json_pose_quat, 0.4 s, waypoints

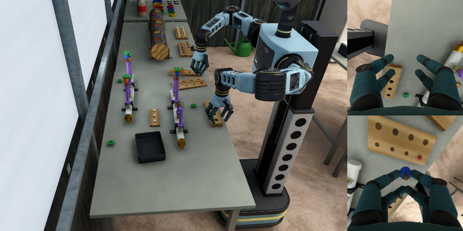R 351 -287 125, -1 -1 -100, -86 -50 2, 17, tips 19 -15 130, 19 18 131, -19 5 127, -19 -5 126. L 330 147 117, -1 0 -100, 97 26 0, 46, tips 18 31 131, 19 -31 131, -19 -31 131, -19 31 131. Base. Camera 637 1142 904, -8 -79 -61, -100 8 2
{"right": {"position": [0.351, -0.287, 0.125], "rotation": [0.008, 0.867, -0.499, -0.003], "gripper": 0.017, "thumb": [0.019, -0.015, 0.130], "index": [0.019, 0.018, 0.131], "middle": [-0.019, 0.005, 0.127], "ring": [-0.019, -0.005, 0.126]}, "left": {"position": [0.330, 0.147, 0.117], "rotation": [0.003, -0.610, -0.793, 0.000], "gripper": 0.046, "thumb": [0.018, 0.031, 0.131], "index": [0.019, -0.031, 0.131], "middle": [-0.019, -0.031, 0.131], "ring": [-0.019, 0.031, 0.131]}, "base": [0.000, 0.000, 0.000]}

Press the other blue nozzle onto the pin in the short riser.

{"right": {"position": [0.370, -0.133, 0.180], "rotation": [0.015, 0.866, -0.499, -0.011], "gripper": 0.002, "thumb": [0.019, 0.006, 0.120], "index": [0.019, -0.017, 0.111], "middle": [-0.019, -0.016, 0.114], "ring": [-0.019, 0.015, 0.113]}, "left": {"position": [0.331, 0.147, 0.117], "rotation": [0.002, -0.610, -0.792, 0.001]}}
